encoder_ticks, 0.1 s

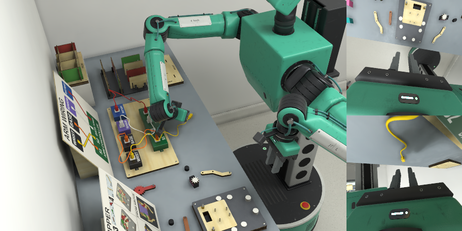R joints 98 8 -116 90 -52 107 -145, 438 -65 66, -59 -50 -64, 65 -76 0, 21. L joints 131 98 -96 131 106 -113 36, 337 462 260, 14 -1 -99, -1 -100 1, 25. Torso joints 525. Base. Camera 802 1089 1143, -20 -72 -67, -95 32 -6
3163,2141,728,3068,1457,3262,399,21,3543,3161,955,3541,3250,765,2461,25,525,0,0,2048

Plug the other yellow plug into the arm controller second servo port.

3161,2146,726,3080,1455,3255,405,20,3543,3161,955,3541,3251,765,2461,25,525,0,0,2048
